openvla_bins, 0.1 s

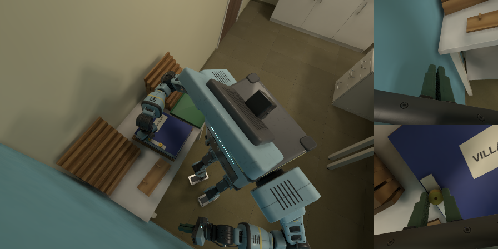R -230 85 1130, -6 48 88, 72 -59 37, 24. L -25 493 879, -92 7 39, 35 -35 87, 4. Base. Camera 1126, 6 -48 -87

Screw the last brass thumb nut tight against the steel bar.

128 128 128 125 148 165 37 128 128 128 128 128 128 16 128 128 128
